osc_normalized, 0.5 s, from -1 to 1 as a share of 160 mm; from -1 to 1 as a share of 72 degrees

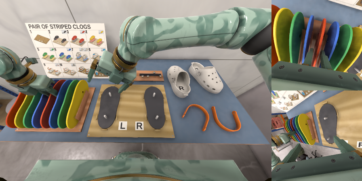R 396 111 186, 0 58 -81, -1 -81 -58, 110. L 412 394 90, 9 0 -100, -1 -100 0, 24. Base. Head 0 55. Camera 180 0 456, 57 0 -82, 0 -100 0

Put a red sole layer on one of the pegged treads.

[0.000, 0.000, 0.000, 0.000, 0.000, 0.000, -1.00, 0.000, 0.003, -0.010, 0.000, 0.000, 0.000, 0.87, 0.000, 0.000, 0.000, 0.000, 0.000]
